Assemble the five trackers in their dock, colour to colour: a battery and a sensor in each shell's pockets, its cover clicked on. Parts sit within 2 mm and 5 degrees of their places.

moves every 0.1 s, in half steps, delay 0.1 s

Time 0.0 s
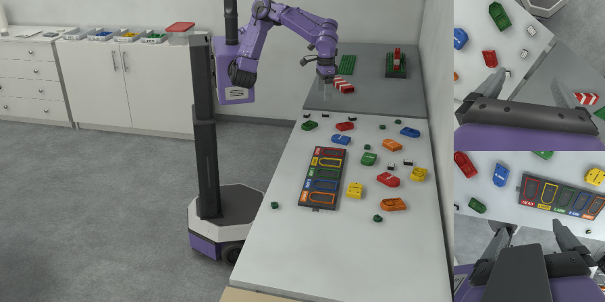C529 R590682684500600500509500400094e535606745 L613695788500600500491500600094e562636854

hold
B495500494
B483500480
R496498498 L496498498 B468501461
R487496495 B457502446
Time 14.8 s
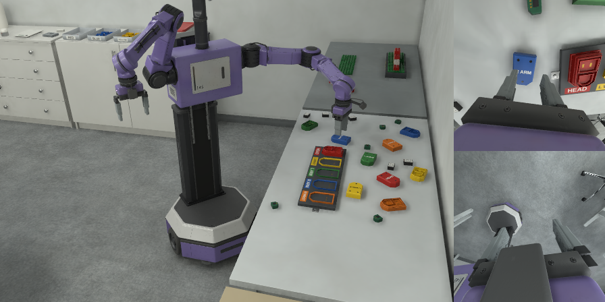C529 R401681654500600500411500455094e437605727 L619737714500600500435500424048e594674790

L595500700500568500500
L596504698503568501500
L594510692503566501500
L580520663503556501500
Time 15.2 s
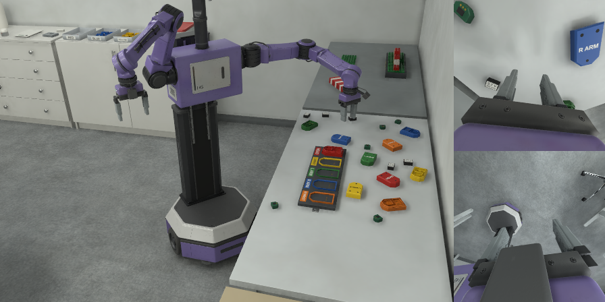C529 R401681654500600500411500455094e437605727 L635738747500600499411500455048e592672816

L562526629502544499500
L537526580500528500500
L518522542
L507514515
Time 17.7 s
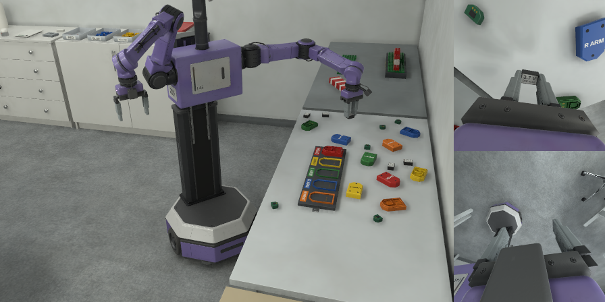C529 R401682654500600500411500455094e437606727 L634734742500600500413500451033e593672815

L420500324498440501500e504512361
L420502324498440501500
L422500324498440501500
L423500328499442498500
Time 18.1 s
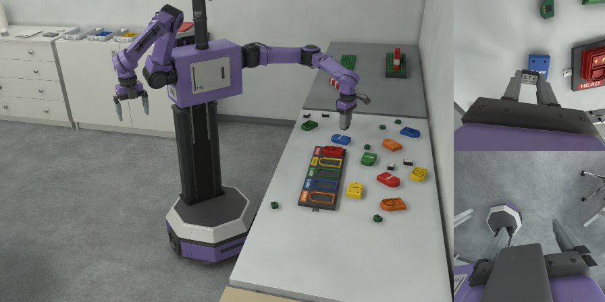C529 R401681654500600500411500455094e437606727 L621734713500600500435500424033e594674792

L431500344499448498500
L442502370499456498500
L460506412497470499500
L479512450497482499500
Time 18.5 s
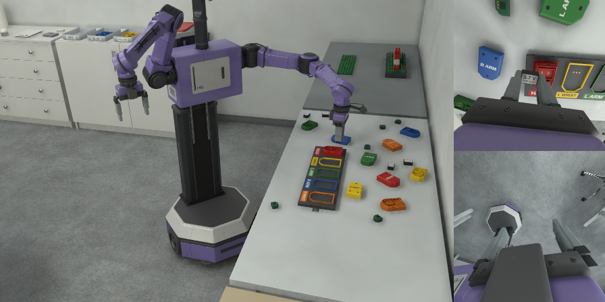C529 R401682654500600500411500455094e437605727 L609735686500600501461501408033e587675767

L493516479
L500514494
hold
hold
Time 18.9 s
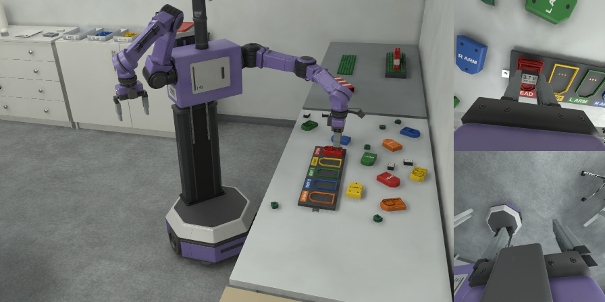C529 R401681654500600500411500455094e437605727 L606737680500600500468500405033e583677760

L500500500
hold
hold
L500506500
L502512499
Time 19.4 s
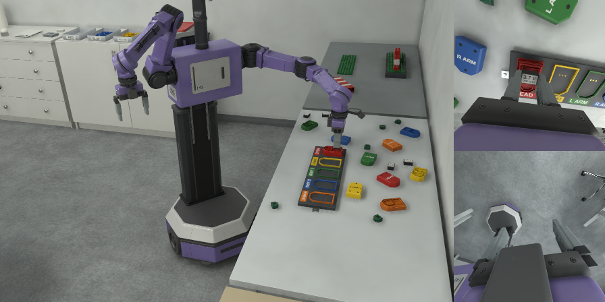C529 R401681654500600500411500455094e437605727 L606737679500600500468500405033e583677760

L502520499
L500522500
L500526500
L500528500
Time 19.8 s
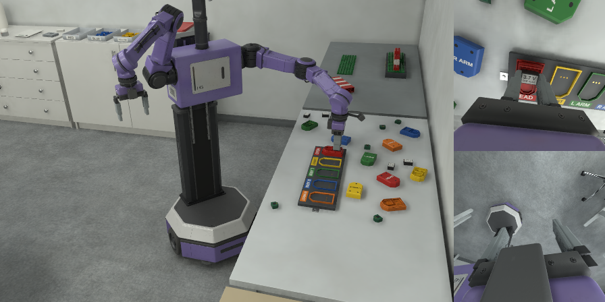C529 R401682654500600500411500455094e437605727 L606740679500600500468500405033e583678760

L500524500
L501520502
L501506502
L501490502
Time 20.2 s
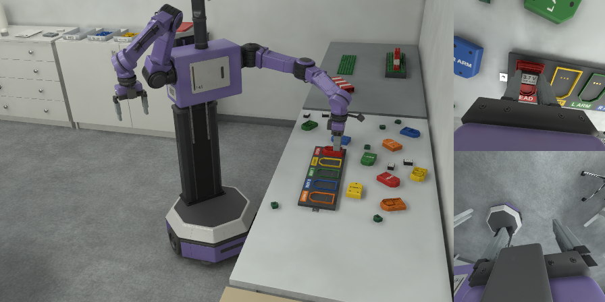C529 R400681655500600500411500455094e437605727 L606741679500600499468500405033e582679759

L500488500
hold
hold
hold
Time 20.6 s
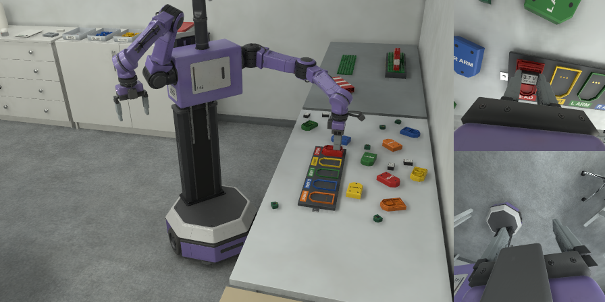C529 R401682654500600500411500455094e437606727 L606740679500600500468500405033e583678760

hold
hold
L501504502
L501508502
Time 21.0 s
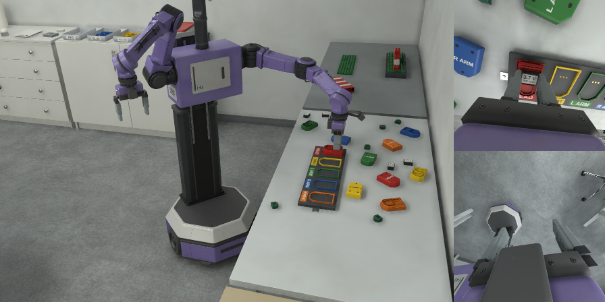C529 R401681654500600500411500455094e437605727 L606740679500600500468500405033e583678760

hold
L500506500500500500510
hold
hold
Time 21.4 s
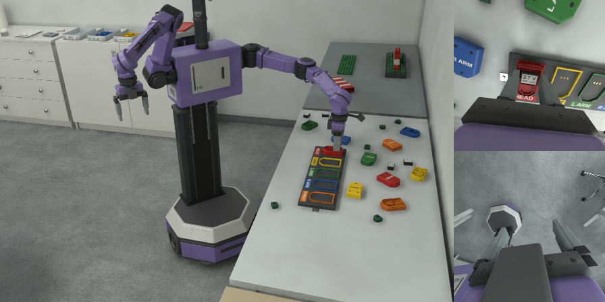C529 R401681654500600500411500455094e437605727 L606741679500600500468500405043e583678760

L500500500
L500494500
L500470500
L500442500
L500426500
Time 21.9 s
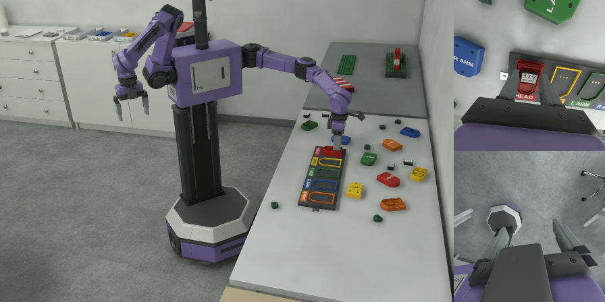C529 R401682654500600500411500455094e437605727 L606738679500600500468500405043e583678760

L501428502
L500444500
L500462500
L500480500
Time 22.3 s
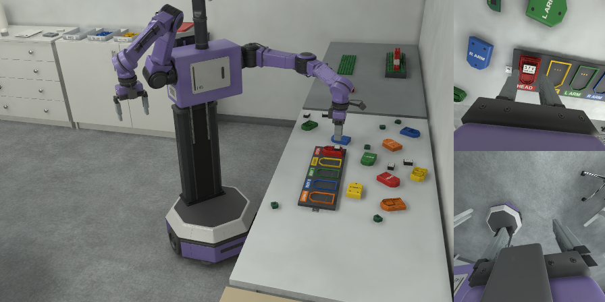C529 R401681654500600500411500455094e437605727 L606727680500600500468500405043e584672761

L500490500
hold
hold
hold
B503500500
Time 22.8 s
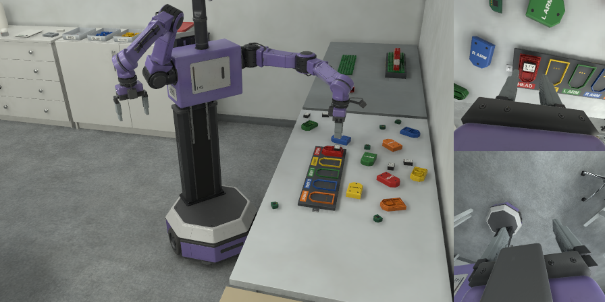C529 R401681654500600500411500455094e437605727 L606725679500600500468500405043e583671760

B510500500
B521500500
B532500499
B543500499
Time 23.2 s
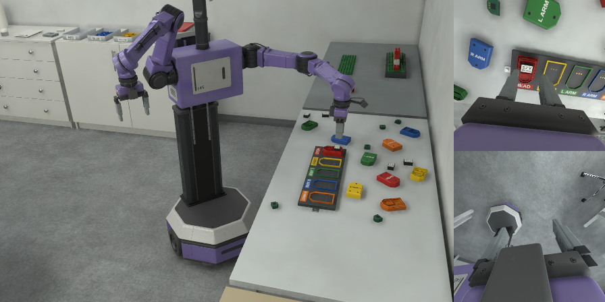C529 R402681651500600499411500455094e439605723 L608725676500600499468499405043e585671757

B551500499
B558500500
B563500499
B567500499
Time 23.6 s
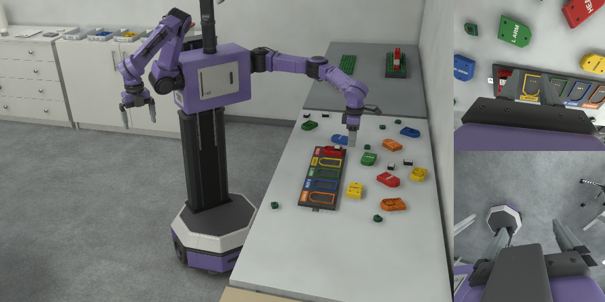C529 R411681632500600500410500456094e448605705 L617725657500600500468500405043e595671738

B568500499
B567500500
B565500499
B561500499
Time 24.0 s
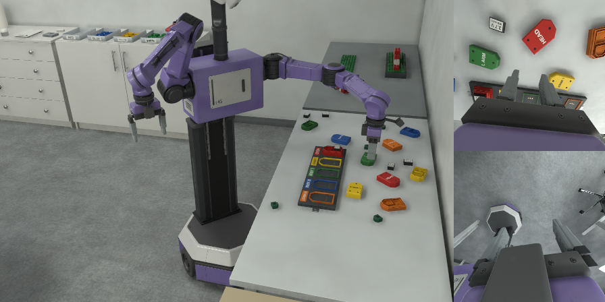C529 R424682606500600500410500456094e461605679 L630726630500600500468500405043e607671712

B554500499
B546500500
B537500500
B526500500
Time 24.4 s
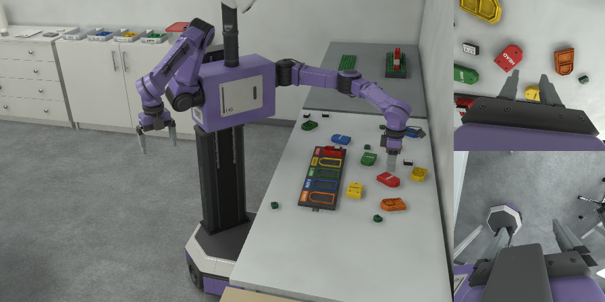C529 R434682585500600500410500456094e471605658 L640726609500600500468500405043e617671690

B515500500
hold
hold
hold
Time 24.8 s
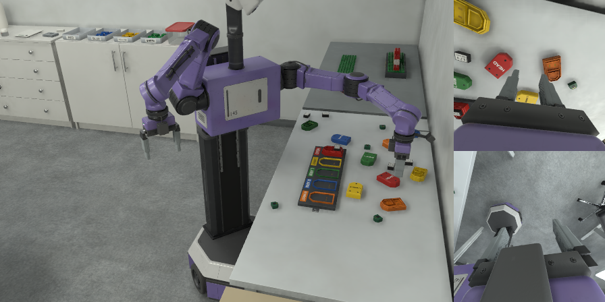C529 R438682578500600500410500456094e474605651 L643726602500600500468500405043e621671683

hold
hold
L508512504500492500500
L518522517500480500500
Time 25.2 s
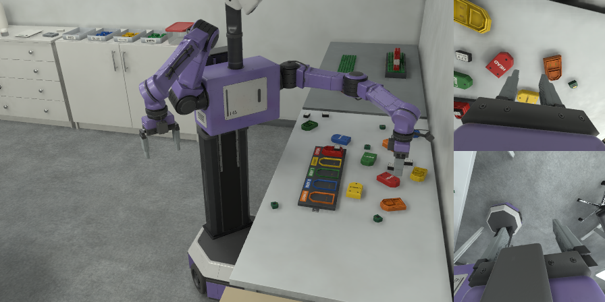C529 R437682579500600500410500456094e474605651 L643725602500600500468500405043e621671684

L543536540500450500500
L570546563500418500523
L596552583501390502500
L609552596501374502500
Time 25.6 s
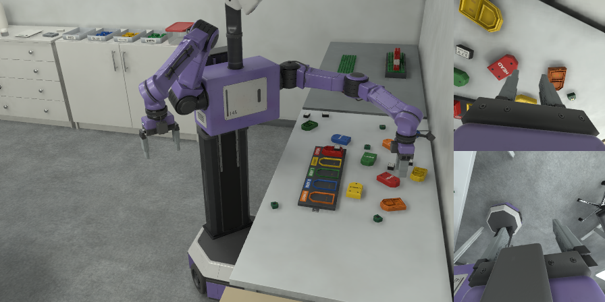C529 R437682579500600500410500456094e474605651 L649730608500600500491500400057e623674688

L613546601500368500500
L608540598500372500500
L589532580500396500500
L564526558502424499500
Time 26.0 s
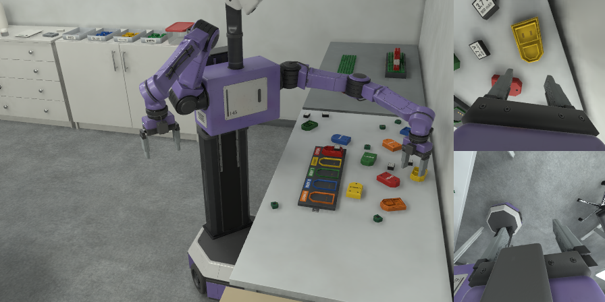C529 R437681579500600500410500456094e474605651 L668739624500600500561500421066e627678697

L536520532502458499500
L515514514500480500500
L504508505500494500500
hold
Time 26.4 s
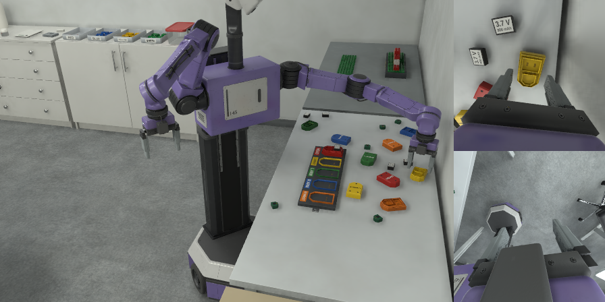C529 R437681579500600500410500456094e474605651 L676742631499600500584500446066e628680699

hold
hold
hold
L501522502
L501542504
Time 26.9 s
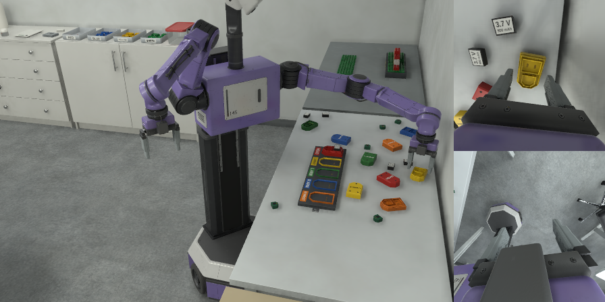C529 R437682579500600500410500456094e474605651 L676743632499600500584500446066e628680700

L501544504
L503528501500500500460
L500510500499500498460
L500502500499500498460
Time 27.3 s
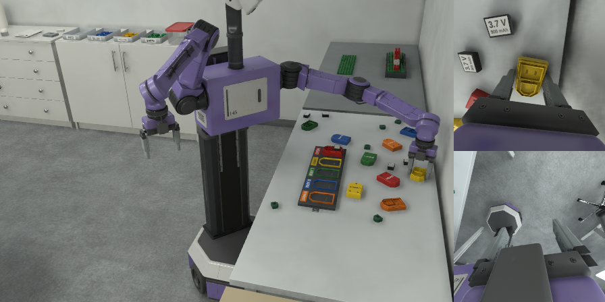C529 R438681579500600500410500456094e474605651 L676749632499600500584501446051e627682699

L500500500500500500490
L500496500500500500490
L500478500500500500490
L496456501
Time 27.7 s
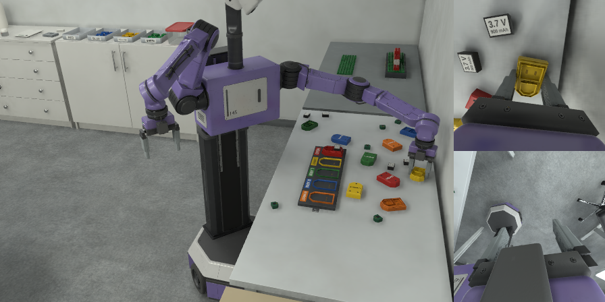C529 R437682579500600500410500456094e474605651 L676749632500600500584500446051e627682699

L479444507500510500500
L453448516500522500500
L407464532500544500500e523488592
L364480549501562502500e519492616
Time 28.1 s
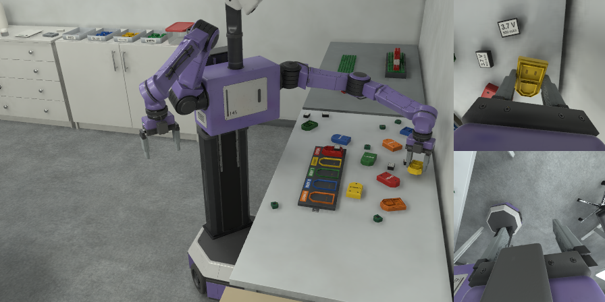C529 R437682578500600500410500456094e474605651 L672741633501600500580499440051e629679704

L331490562501578502500e512490623
L314496568501586502500e504486611
L304500569501590502500e498488592
L302502570503592503500e494490576
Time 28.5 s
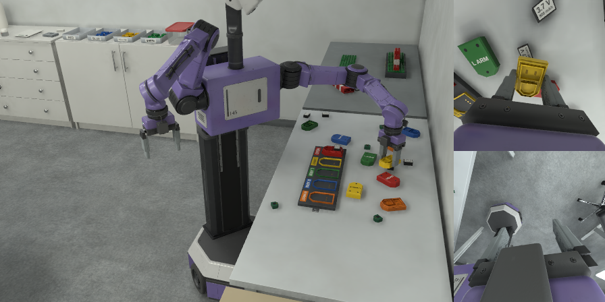C529 R437681579500600500410500456094e474606651 L645739643501600499547499412051e632677724

L304502569503592503500
L308500568503590503500
L327500562501582502500
L353502552501570502500
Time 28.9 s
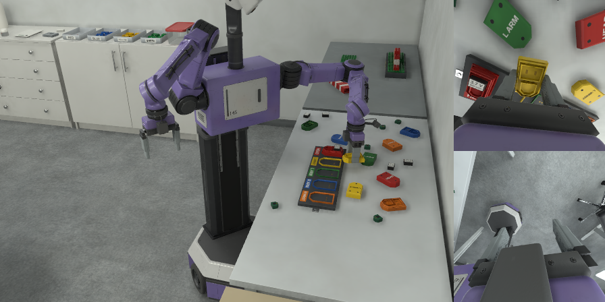C529 R437681579500600500410500456094e474605651 L613739654501600500496500400051e631675735

L398508537501548502500
L440514523501528502500
L474518509
L491516503
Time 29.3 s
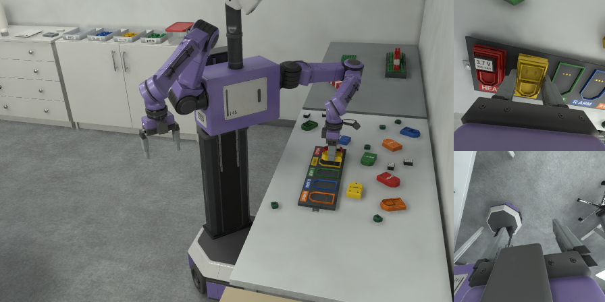C529 R437682579500600500410500456094e474605651 L596740660500600500470500405051e631676736

hold
hold
hold
L497508499
L497516499
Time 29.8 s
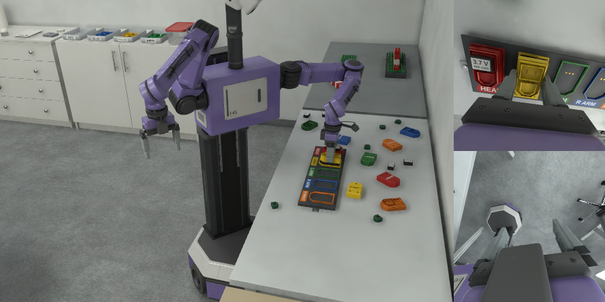C529 R437681579500600500410500456094e474605651 L595742660500600500469500405051e631676736

L497522499
L499520498
L500514500
L500508500500502500510
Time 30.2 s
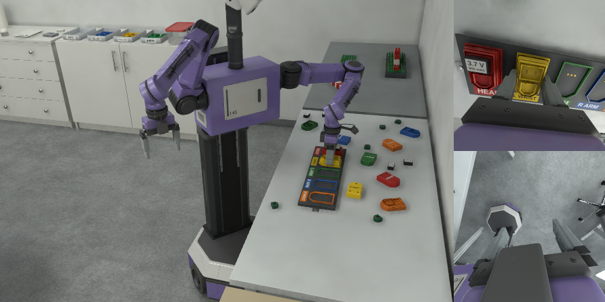C529 R437681579500600500410500456094e474605651 L595745660500600500469500405051e631677735

hold
hold
hold
hold
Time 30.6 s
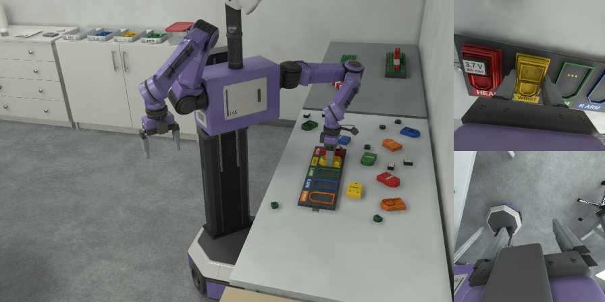C529 R437681579500600500410500456094e474605651 L595746660500600500468500405051e631677735

hold
L500500500
L501480502
L503458503500496500500
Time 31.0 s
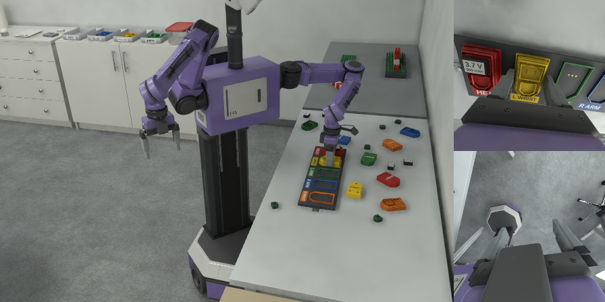C529 R437682579500600500410500456094e474605651 L595746660500600500468500405061e631677735

L521444512500484500500
L544446525500468500505
L590462552500436500500
L630478576500408500500
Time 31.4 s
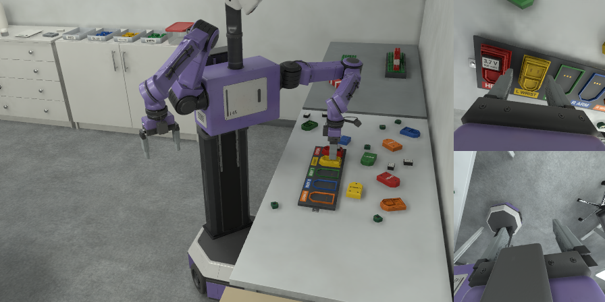C529 R437682578500600500410500456094e474605651 L600737662500600500479500402066e630674739

L662490597500384500500
L678496606500374500500e439470612
L685498608500368500500
L687500609502366499500
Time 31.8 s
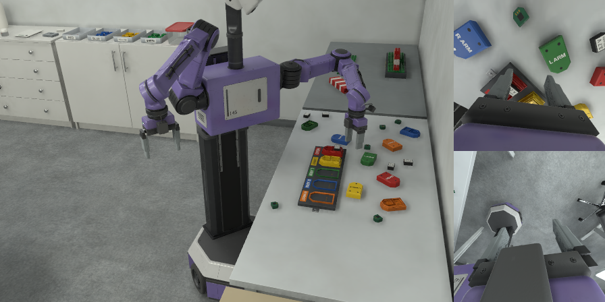C529 R437681579500600500410500456094e474605651 L626735678499600500543500410066e622670759

L687500609502366499500
L688502611502366499500e484498520
L688500611502366499500e499502503
L688502611502366499500e513506483
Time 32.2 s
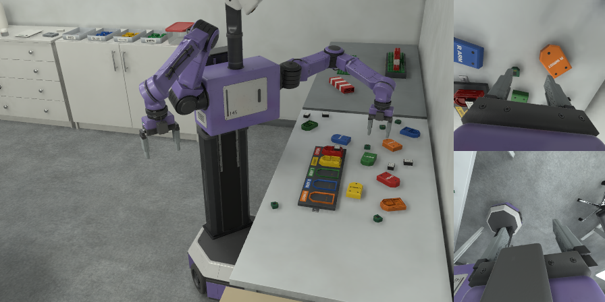C529 R437682579500600500410500456094e474605651 L658735696499600500594501467066e616668768

L687508607501368497500e528514465
L679520604501372497500e538516445
L653532589501390497500e541516435
L619540569501414497500
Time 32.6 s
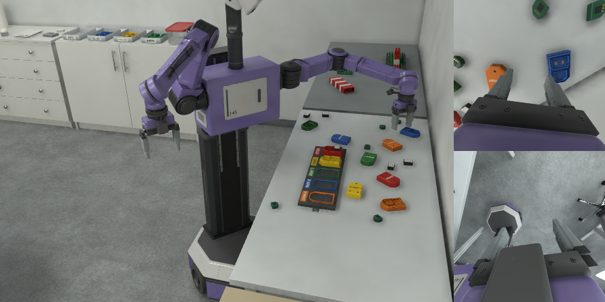C529 R437681579500600500410500456094e474605651 L688737714499600499591502541066e619670763

L576536542501446497500
L541528520
hold
L504508501501498497500
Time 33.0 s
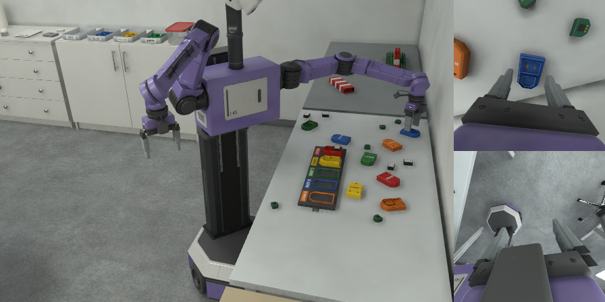C529 R438681579500600500410500456094e474606651 L701743722499600499574501567066e625672754

hold
hold
hold
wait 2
L499520498
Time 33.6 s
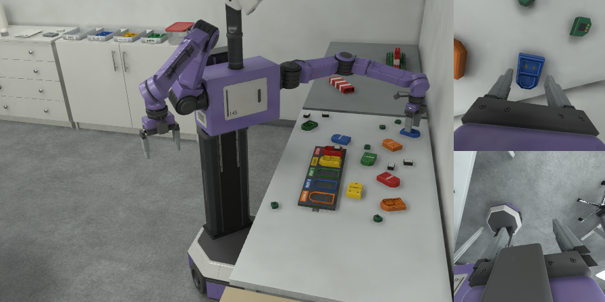C529 R437681579500600500410500456094e474606651 L701743722500600500574500568066e625672754

L499538496
L499538496
L499524498500500500460
L500508500500500500460
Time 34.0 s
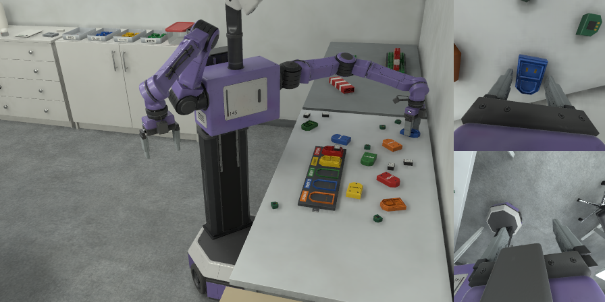C529 R437681579500600500410500456094e474606651 L701748721500600500574500568066e626673752

L498502501500500500460
L498500501500500500490
L500496500500500500490
L500474500500500500490
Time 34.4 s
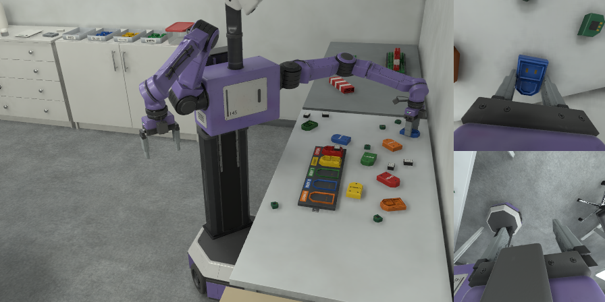C529 R437681579500600500410500456094e474606651 L701749722500600500574500568051e626673752

L497448497500502500500
L482434485500512500500
L461436467500524500500
L425452435500548500500
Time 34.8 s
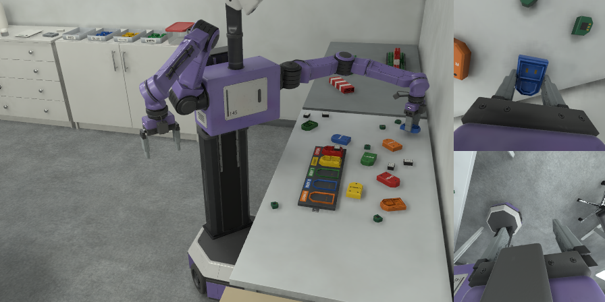C529 R437681579500600500410500456094e474606651 L700741720500600500576500565051e625672754

L389468405501568502500
L362482380501586502500
L346492371501594502500e486490515
L340498365501600502500
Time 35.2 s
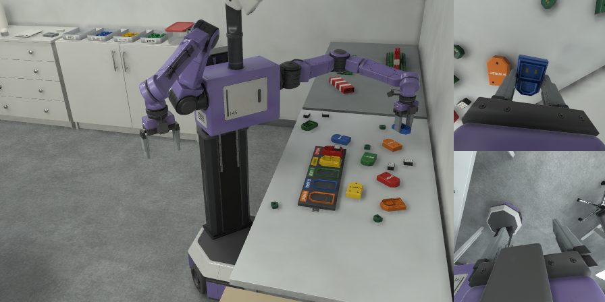C529 R437681579500600500410500456094e474606651 L678736702500600500597500524051e621671762

L337500363501602502500
L339502363499602503500
L339502363499600503500
L339502363499600503500
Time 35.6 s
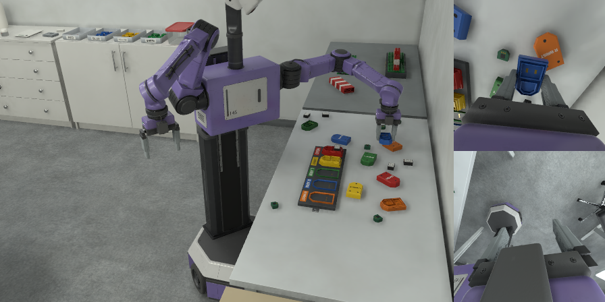C529 R437681579500600500410500456094e474605651 L655736682500600500596500473051e622670759

L336500362499602503500
L339500363500602500500
L339500363500602500500e534520366
L339500363500600500500
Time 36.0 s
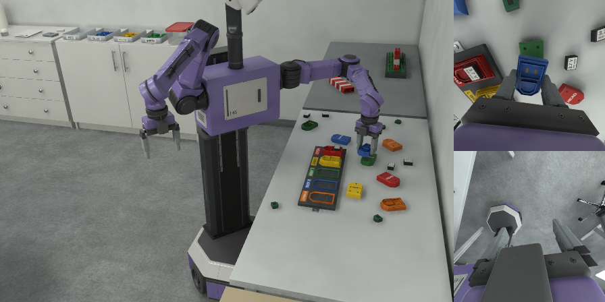C529 R437681579500600500410500456094e474605651 L628736659500600501565500424051e628672745

L337500363499600503500
L339500363499600503500
L342500366499598503500
L357506378498590501500
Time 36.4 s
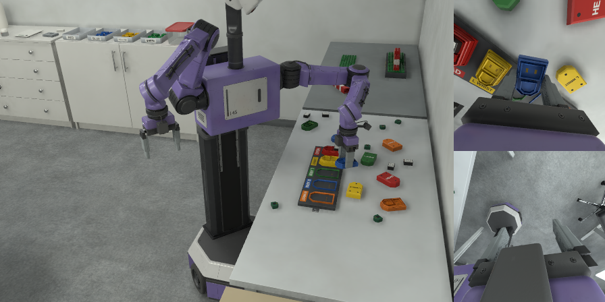C529 R437681579500600500410500456094e474605651 L602736636500600501513501401051e632675718

L378512398498576501500
L417522429498552501500
L452530459498530501500
L479532482
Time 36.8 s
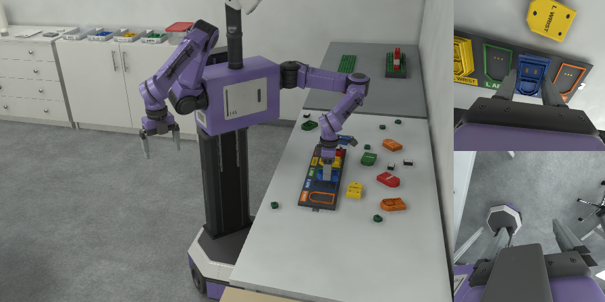C529 R437682578500600500410500456094e474605651 L583738620501600500472501404051e626676693

L494526494
L497516499
hold
L500502500
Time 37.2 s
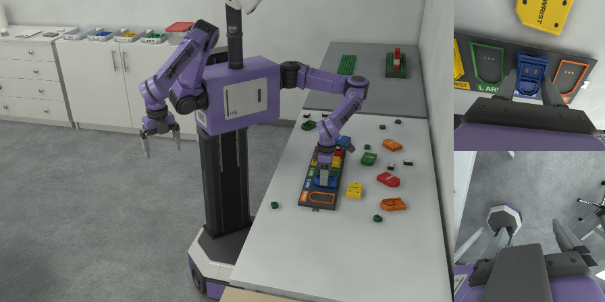C529 R437681579500600500410500456094e474605651 L581742618500600500469500405051e624678690

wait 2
L500506500
L498512501e497516499
L496518501e497516499
L498518501
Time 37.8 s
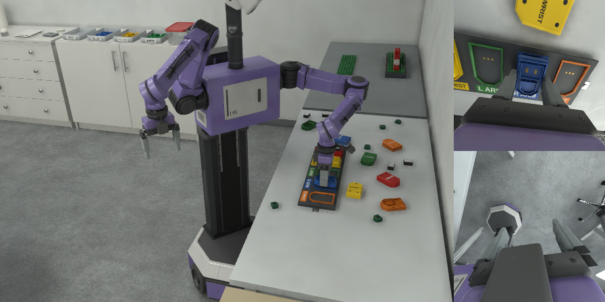C529 R437682579500600500410500456094e474605651 L581743618500600500469500405051e624679690

L500514500
L500510500500500500510
hold
hold
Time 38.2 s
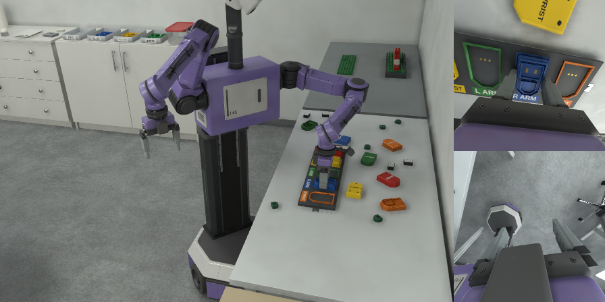C529 R437681579500600500410500456094e474605651 L581745618500600500469500405052e624680690

hold
L500498500
L500482500
L501464502
L505454502500502500500
